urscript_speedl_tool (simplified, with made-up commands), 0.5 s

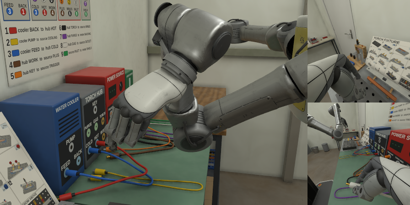R 111 318 1324, 47 80 -37, -64 2 -77, 1, tips 17 39 134, 17 63 135, 7 49 67, -11 47 60. L -55 211 510, -31 91 28, 62 -3 78, 16, tips 15 -28 134, 16 -74 135, 7 -47 80, -11 -44 71. Base. Camera 507, 0 27 96, 100 0 0

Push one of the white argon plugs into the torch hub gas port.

right: speedl(in_tool([0.003, 0.099, -0.070, -0.42, 0.02, 0.56]), a=5)
right: rq_move(254)
right: set_thumb([-0.002, -0.002, 0.000])
right: set_index([0.000, 0.000, 0.000])
right: set_middle([0.000, 0.000, 0.000])
right: set_ring([0.000, 0.000, 0.000])
left: speedl(in_tool([0.000, 0.000, 0.000, 0.00, 0.00, 0.00]), a=5)
left: rq_move(215)
left: set_thumb([0.000, 0.000, 0.000])
left: set_index([0.000, 0.000, 0.000])
left: set_middle([0.000, 0.000, 0.000])
left: set_ring([0.000, 0.000, 0.000])
set_base([0.000, 0.000, 0.000])
